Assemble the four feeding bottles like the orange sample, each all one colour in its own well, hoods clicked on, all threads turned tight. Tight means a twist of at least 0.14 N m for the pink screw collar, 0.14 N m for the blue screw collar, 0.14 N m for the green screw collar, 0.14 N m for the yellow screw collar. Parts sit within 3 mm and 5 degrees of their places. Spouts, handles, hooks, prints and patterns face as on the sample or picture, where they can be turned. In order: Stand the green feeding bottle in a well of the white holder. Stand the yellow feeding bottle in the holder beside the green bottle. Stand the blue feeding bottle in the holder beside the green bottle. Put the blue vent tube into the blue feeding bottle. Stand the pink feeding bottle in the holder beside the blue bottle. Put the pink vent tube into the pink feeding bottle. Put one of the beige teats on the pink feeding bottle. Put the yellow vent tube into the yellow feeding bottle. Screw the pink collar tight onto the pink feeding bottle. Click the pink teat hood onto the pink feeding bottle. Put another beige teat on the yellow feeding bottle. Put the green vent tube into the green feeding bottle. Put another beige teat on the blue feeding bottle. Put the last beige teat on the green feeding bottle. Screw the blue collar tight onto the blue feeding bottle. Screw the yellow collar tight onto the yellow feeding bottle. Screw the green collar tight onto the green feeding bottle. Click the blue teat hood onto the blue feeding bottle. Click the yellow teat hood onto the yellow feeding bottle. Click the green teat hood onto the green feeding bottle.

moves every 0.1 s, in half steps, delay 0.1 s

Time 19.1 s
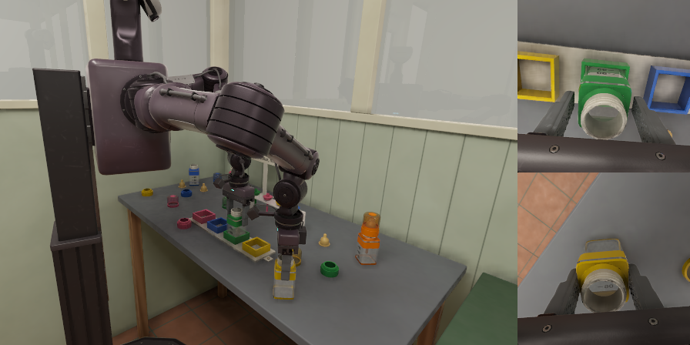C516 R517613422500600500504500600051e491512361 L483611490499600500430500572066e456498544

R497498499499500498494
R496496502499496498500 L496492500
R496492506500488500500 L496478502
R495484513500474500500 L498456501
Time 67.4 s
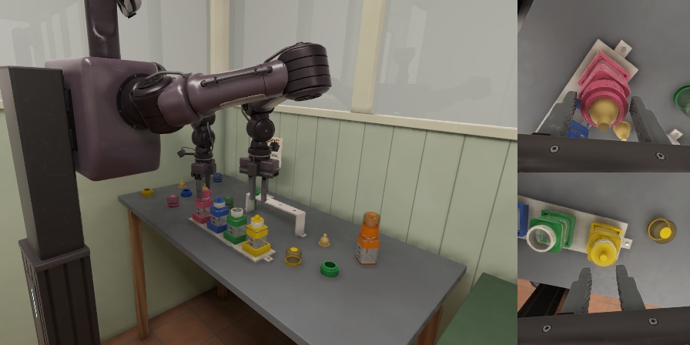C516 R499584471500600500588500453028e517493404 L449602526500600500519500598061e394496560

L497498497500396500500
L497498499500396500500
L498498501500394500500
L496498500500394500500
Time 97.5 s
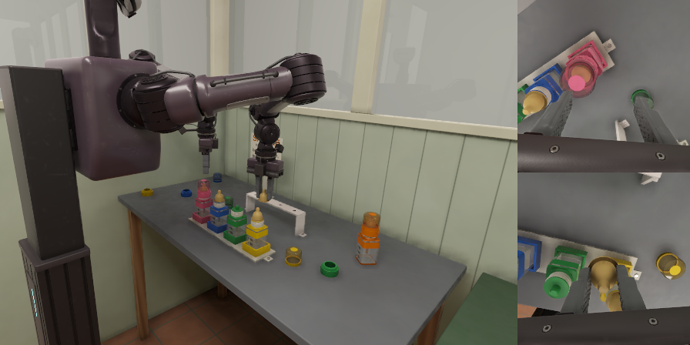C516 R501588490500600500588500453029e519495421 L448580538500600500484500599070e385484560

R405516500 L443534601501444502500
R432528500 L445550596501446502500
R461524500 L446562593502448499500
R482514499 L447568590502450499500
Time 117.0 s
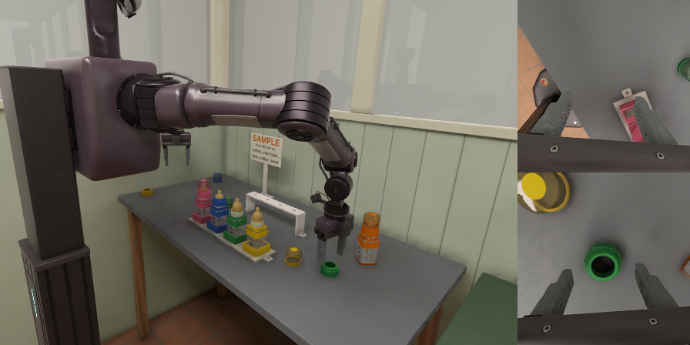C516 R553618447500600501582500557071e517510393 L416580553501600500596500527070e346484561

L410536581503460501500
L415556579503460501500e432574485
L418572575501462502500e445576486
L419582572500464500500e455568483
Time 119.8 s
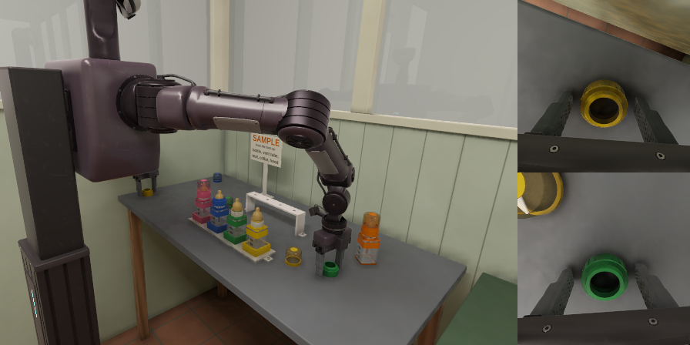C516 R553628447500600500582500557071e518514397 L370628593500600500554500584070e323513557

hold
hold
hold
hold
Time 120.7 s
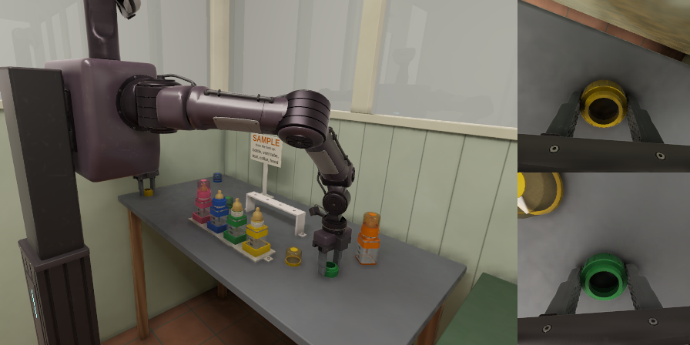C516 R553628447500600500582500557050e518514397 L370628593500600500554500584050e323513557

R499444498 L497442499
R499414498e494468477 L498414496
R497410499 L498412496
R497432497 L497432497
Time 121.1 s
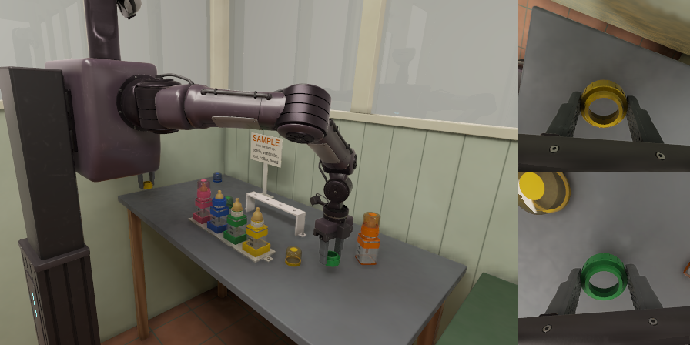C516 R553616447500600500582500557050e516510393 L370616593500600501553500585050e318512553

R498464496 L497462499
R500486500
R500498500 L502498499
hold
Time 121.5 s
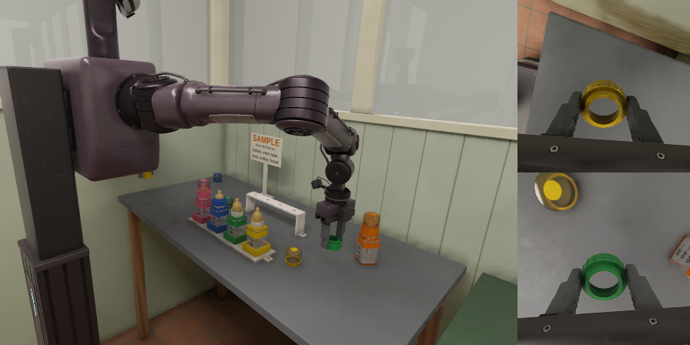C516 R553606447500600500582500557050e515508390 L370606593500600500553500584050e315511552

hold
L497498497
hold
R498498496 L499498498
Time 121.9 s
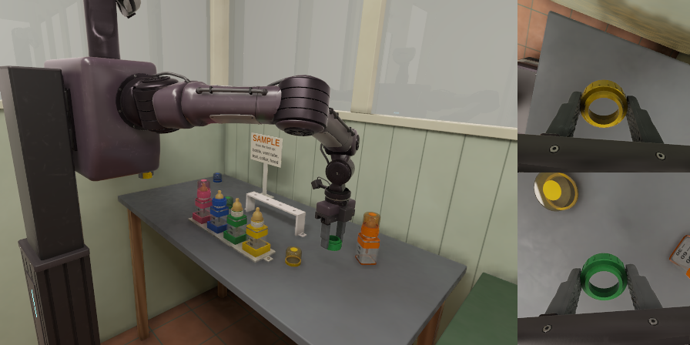C516 R553606447500600500582500557050e515508390 L370606593499600500554500584050e315511551

hold
R498500496
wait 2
R499498498 B501500499
B502501492
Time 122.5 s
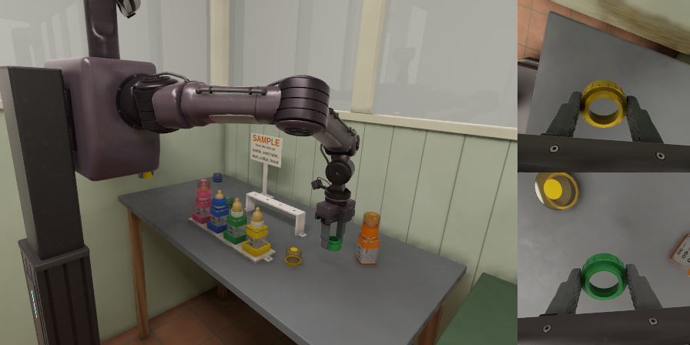C516 R553607447500600500582500557050e515508390 L370606593499600500554500584050e315511551

B505503479
B509505463
B513507450
B516508441
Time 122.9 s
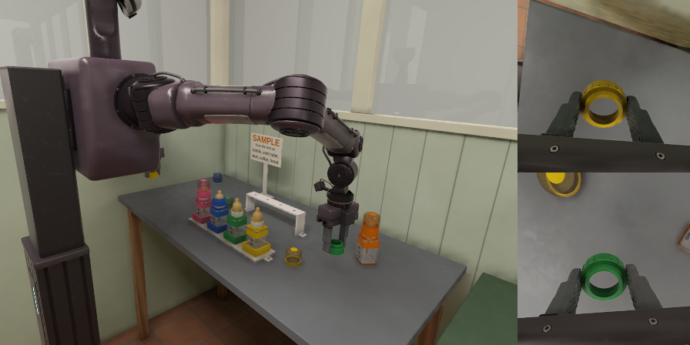C516 R553606439500600500585500552050e513508385 L380606597500600500559500581050e323511558

B518509434
B519509430
B518509431
B517508435
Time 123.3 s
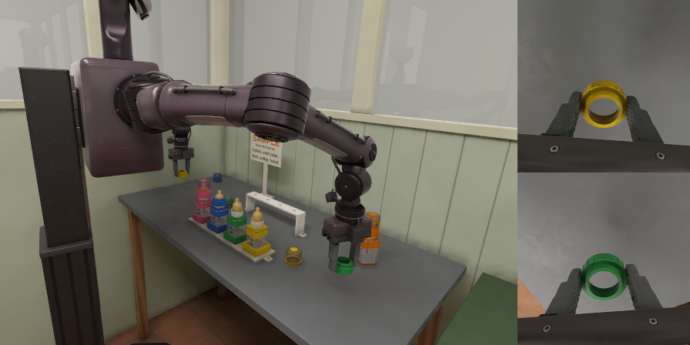C516 R552607416500600500594500534050e502508370 L414607604499600500573500568050e350511578

B515507442
B513506451
B509505464
B505503479
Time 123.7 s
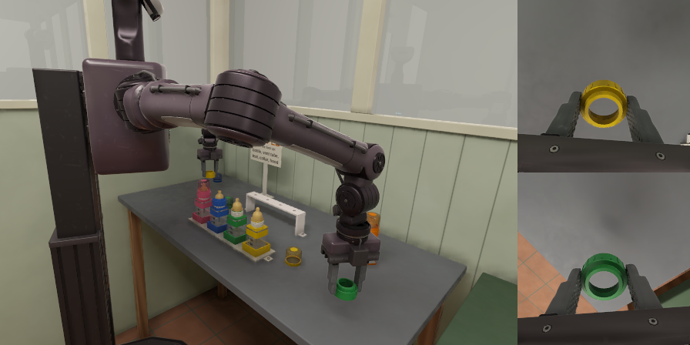C516 R547607394500600500599500517050e489508358 L445606605499600500585500553050e378511590

L497498497499500498500 B502501492
hold
L497498499
hold
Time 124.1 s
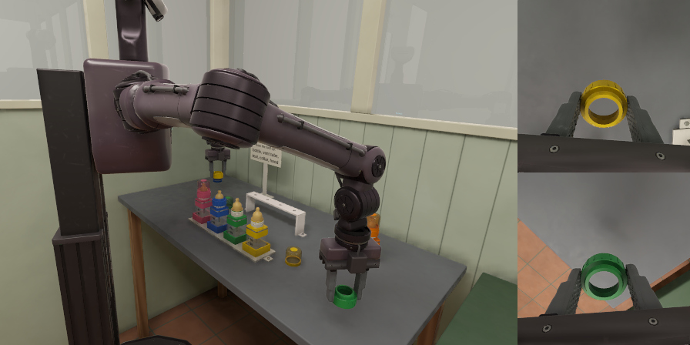C516 R545606389500600500599500513050e486508356 L452606604500600500587500550050e383511592

hold
hold
hold
hold
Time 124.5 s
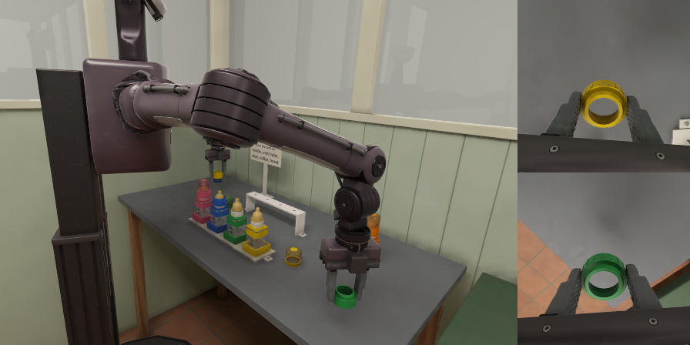C516 R546607390500600500599500513050e486508357 L452606604500600500587500550050e384511592

L502484486500492500500
L509468472500480500500
L519444450500464500500
L523428430500450500500
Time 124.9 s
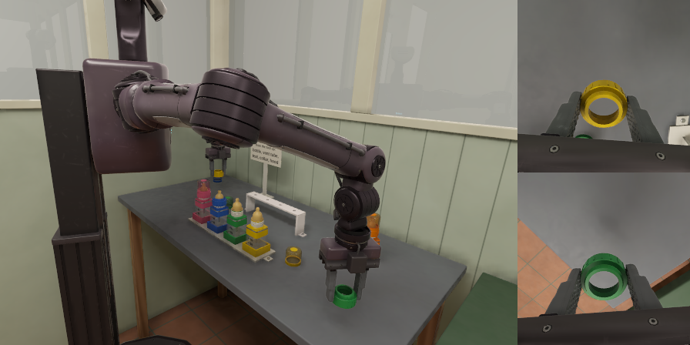C516 R546606390500600500599500513050e486508356 L453603601500600500583500556050e383511592

L522434428500448500500
Re503500505 L521448435500454500500e528476505
L521456440498458501500e532464503
L525462429500448500500e543454502
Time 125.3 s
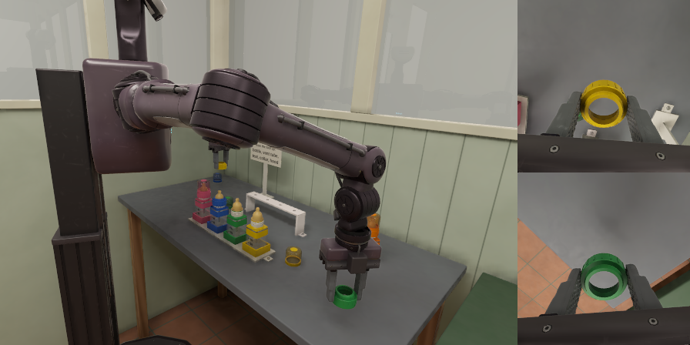C516 R546606389500600500599500513050e486508356 L458589586500600501557499582050e387508593

L530470407500430500500
L535480389500420500500
L540492385498416501500
L540498385497416499500
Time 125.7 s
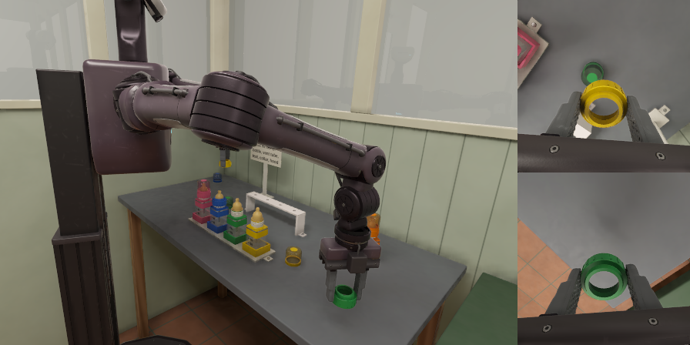C516 R546606390500600500599500513050e486509356 L465583567500600501512499599050e399499593

L540500385499416498500
L539500383499416498500e612460462
L538498386499416498500e611458449
L539498388500414500500e610476443
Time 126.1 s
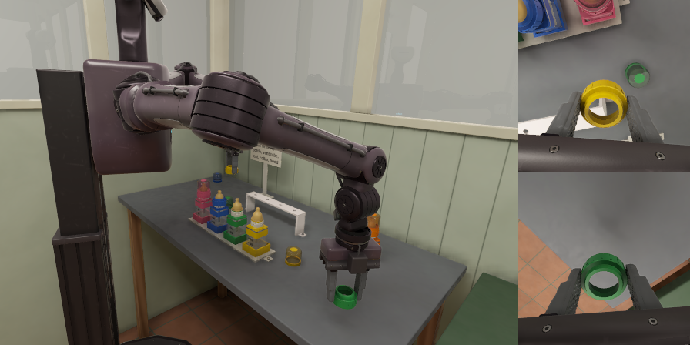C516 R546606389500600500599500513050e486508356 L475583541500600501451499587050e422491587

L538500386497414499500e603492437
L540498387497416499500e596484425
L539498389499416498500e590490417
L539498388499416498500e584510415
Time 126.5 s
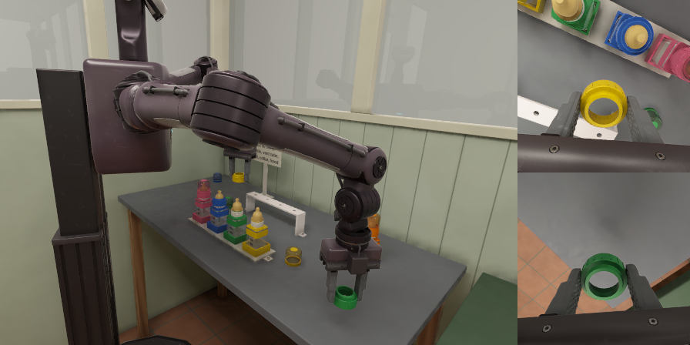C516 R546607389500600500599500513050e486508356 L484583516499600500409499540050e445486573

L536500387499416498500e575508409
L537498388500416500500e564498400
L539498392500418500500e555508400
L532500402499428498500e543512407
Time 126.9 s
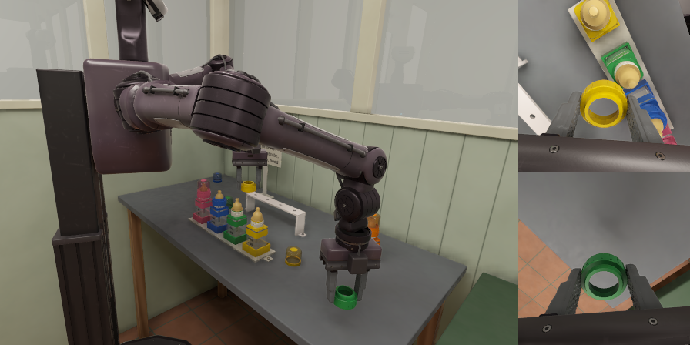C516 R546607389500600500599500513050e486508356 L493583491499600501402500478050e462486552

L524506423499442498500e528504421
L518512448499458498500e519508445
L509518472499476498500e514516467
L502516490499490498500e509516485
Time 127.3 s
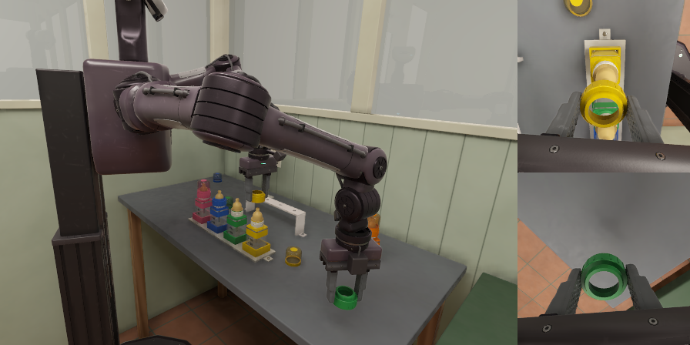C516 R546607389500600500599500513050e486508356 L499584472500600500422500437050e469488535

L497508499e504508494
Le502502495
L496498502500500500500
hold
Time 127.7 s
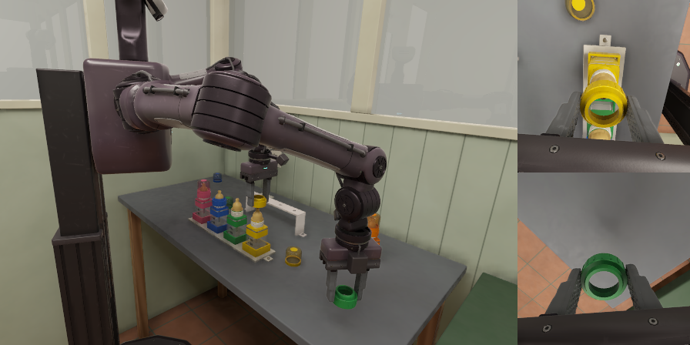C516 R546607389500600500599500513050e486508356 L500587471500600500425500434050e470490534

hold
L499500503
L498500505
hold
hold
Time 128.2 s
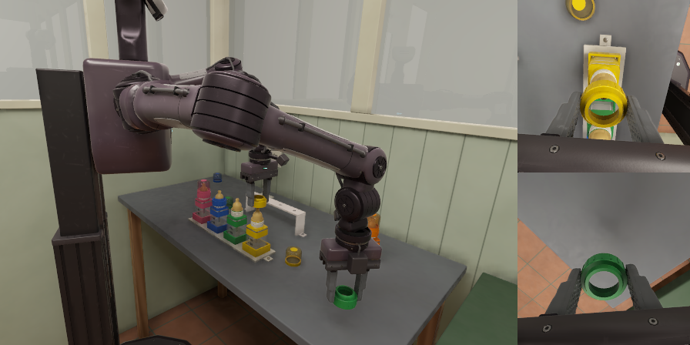C516 R546607389500600500599500513050e486508356 L500587471500600500425500434050e470490534

hold
L496510502
L496524502
L498534501
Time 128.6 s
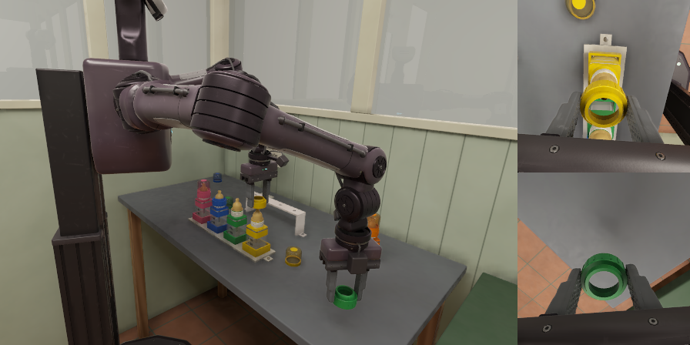C516 R546607389500600500599500513050e486508356 L500589471500600500425500434050e470491534

L497536499
L496532502
L496528502
L498522501
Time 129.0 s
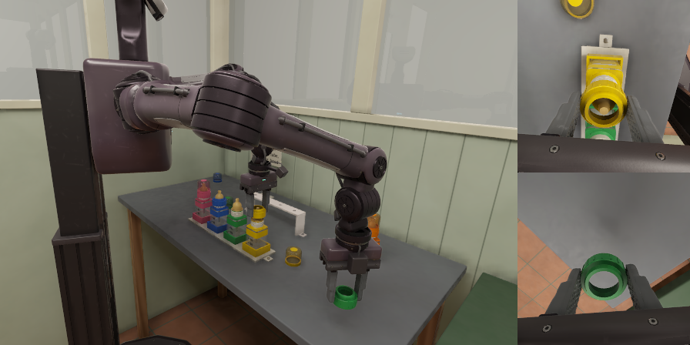C516 R546607389500600500599500513050e486508356 L500596471500600500425500434050e471495533

L496518502
L496514502
L498510501500504500500
L498506501500524500500e500492487
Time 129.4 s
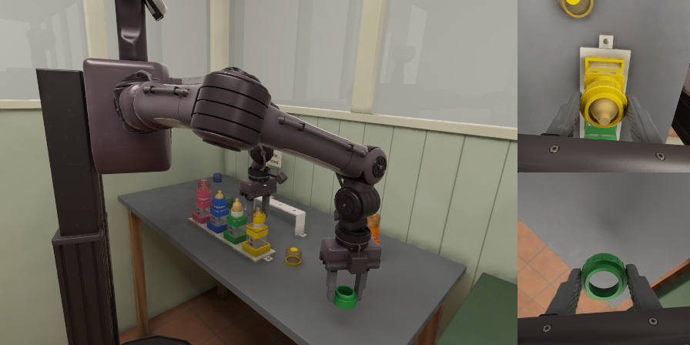C516 R546607389500600500599500513050e486508356 L500600471500600500425500434050e472498532

L496502502500550500500
L496502502500578500500
L496502502500600500500e497472475
L496502502500610500500
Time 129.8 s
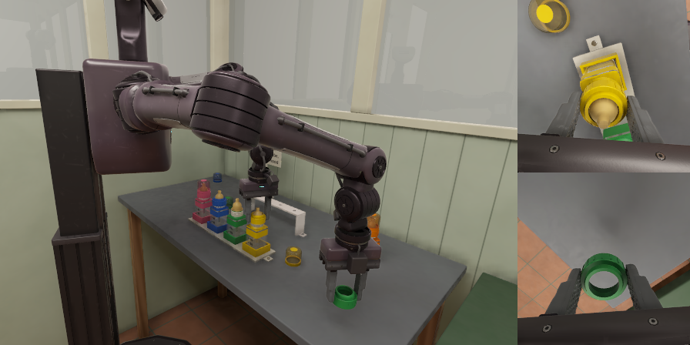C516 R546607389500600500599500513050e486508356 L500601471500600500403500474050e472495530

L496502502500610500500
L496502502500610500500
L496502502500612500500e496482482
L496502502500612500500e500498491
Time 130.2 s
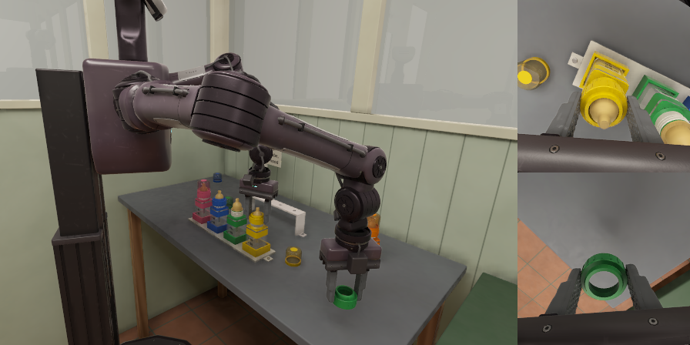C516 R546607389500600500599500513050e486508356 L500601471500600500416500554050e470488526

L498502501500610500500e503506497
L498502501500610500500e502506495
L496502502500610500500e502504495
L496502502500612500500e502506499
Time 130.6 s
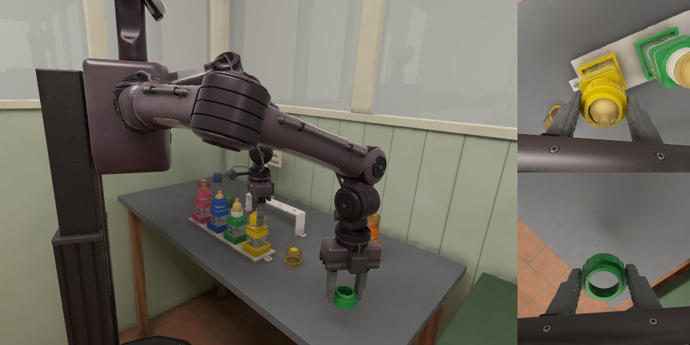C516 R546607389500600500599500513050e486508356 L500601471500600500484500599050e470487525

L498502501500612500500e503508501
L498502501500610500500e501502497
L498502501499610498500e502504495
L496502502499612498500e502506499
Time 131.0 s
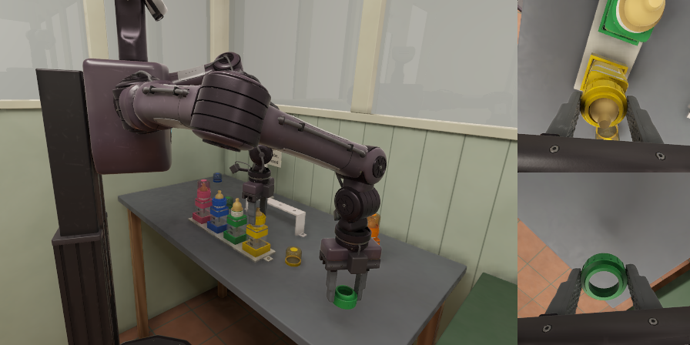C516 R546607389500600500599500513050e486508356 L500601471500600500563500578050e470487525

L498502501500612500500e503508501
L498502501500610500500e501502493
L496502502500610500500e501500493
L496502502500610500500e501504497
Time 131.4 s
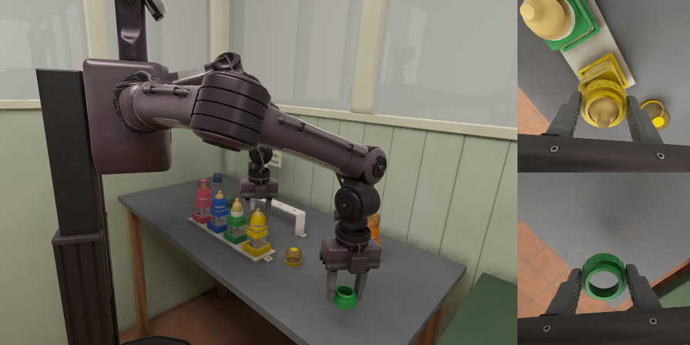C516 R546607389500600500599500513050e486508356 L500601471500600500600500505050e470487525

L496502502500612500500e501504497
L496502502500612500500e502502495
L496502502500608500500
L496502502500588500500
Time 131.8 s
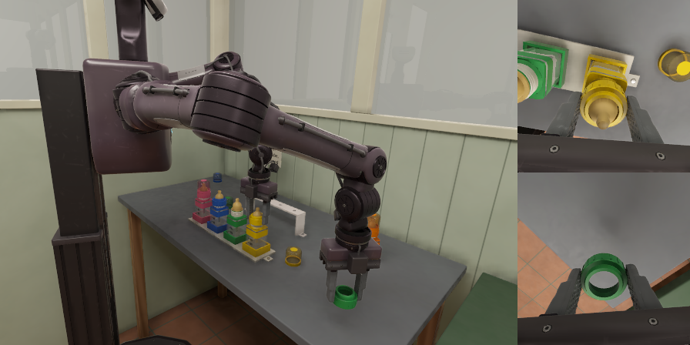C516 R546606389500600500599500513050e486508356 L500601471500600500570500429050e470487525

L496502502500564500511
L496502502500536500500
hold
hold
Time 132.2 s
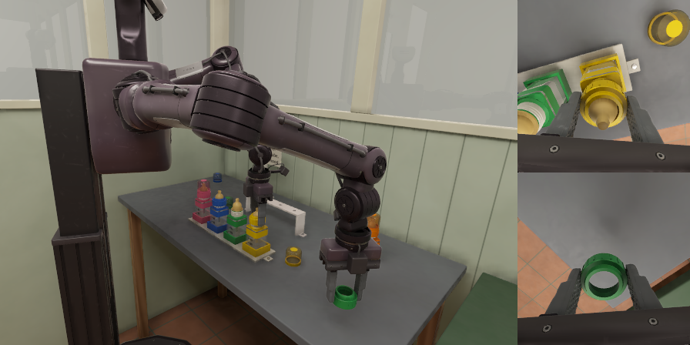C516 R546607389500600500599500513050e486508356 L500602471500600500537500407054e469483522

hold
hold
L496498502500496500500
L498498501500476500500
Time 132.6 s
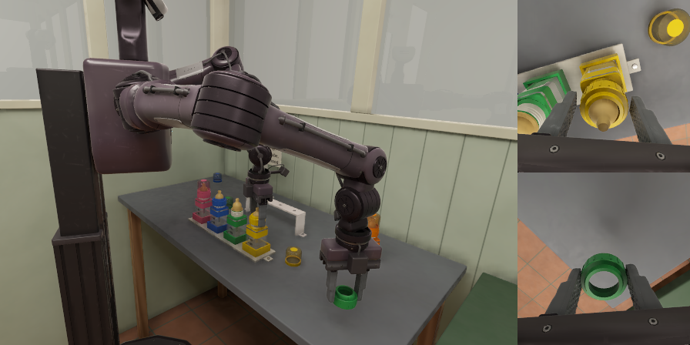C516 R546607389500600500599500513050e486508356 L500602471500600500537500407061e469483522

L498498501500450500500
L498498501500424500500
L496498502499404498500
L496498502499396498500
